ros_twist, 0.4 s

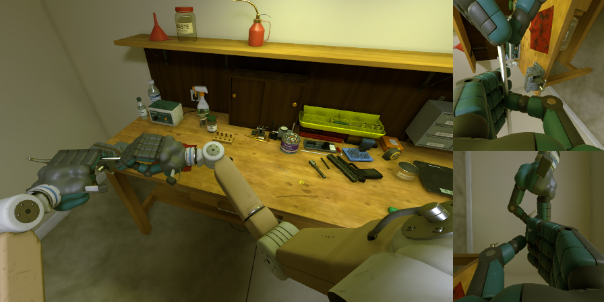R 629 26 284, 40 91 0, 3 -1 100, 0, tips 0 -17 180, 43 9 183, 14 9 183, -14 9 183, -43 9 183. L 669 140 248, 81 -36 -46, -41 19 -89, 0, tips 0 -29 149, 43 -48 185, 14 -48 185, -14 -48 185, -43 -48 185. Camera 95 -39 694, 67 -36 -65, -46 -89 0

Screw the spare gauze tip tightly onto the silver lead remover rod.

right_twist: {linear: {x: -0.010, y: 0.005, z: 0.006}, angular: {x: 0.81, y: 1.84, z: 0.00}}
right_gripper: {position: 0.003}
right_thumb: {thumb_x: 0.000, thumb_y: 0.003, thumb_z: 0.000}
right_index: {index_x: 0.000, index_y: 0.012, index_z: -0.001}
right_middle: {middle_x: 0.000, middle_y: 0.012, middle_z: -0.001}
right_ring: {ring_x: 0.000, ring_y: 0.012, ring_z: -0.001}
right_little: {little_x: 0.000, little_y: 0.012, little_z: -0.001}
left_twist: {linear: {x: 0.000, y: 0.000, z: 0.000}, angular: {x: 0.00, y: 0.00, z: 0.00}}
left_gripper: {position: 0.000}
left_thumb: {thumb_x: 0.000, thumb_y: 0.006, thumb_z: 0.005}
left_index: {index_x: 0.000, index_y: 0.000, index_z: 0.000}
left_middle: {middle_x: 0.000, middle_y: 0.000, middle_z: 0.000}
left_ring: {ring_x: 0.000, ring_y: 0.000, ring_z: 0.000}
left_little: {little_x: 0.000, little_y: 0.000, little_z: 0.000}
